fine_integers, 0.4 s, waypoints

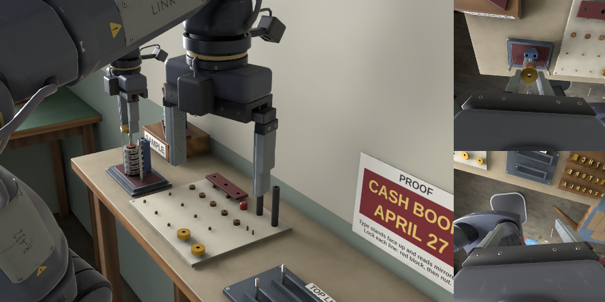R 232 -306 300, 0 0 -100, 0 -100 0, 110. L 557 210 130, 0 1 -100, -32 -95 -1, 35. Camera -198 -657 567, 72 56 -41, 62 -79 0
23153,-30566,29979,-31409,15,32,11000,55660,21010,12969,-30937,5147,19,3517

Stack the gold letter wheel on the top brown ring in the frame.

23152,-30566,29980,-31411,16,16,11000,55641,20982,12297,-30944,5148,15,128
